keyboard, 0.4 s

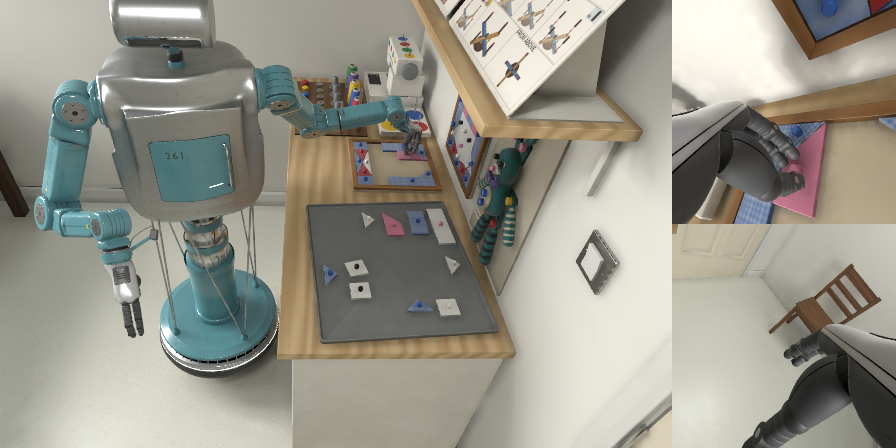R -420 940 694, 0 100 0, 30 0 -95, 96, tips 15 -12 123, 21 106 124, 4 106 125. L 333 947 1477, 3 100 -3, -71 0 -70, 16, tips 14 -29 125, 24 -60 127, 6 -61 126. Base. Camera 986, 4 67 74, 100 -6 0

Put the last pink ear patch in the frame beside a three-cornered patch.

L> a11 r26 s44 i1 e1 j1 z12 thumb 1 -1 0 index 0 1 -1
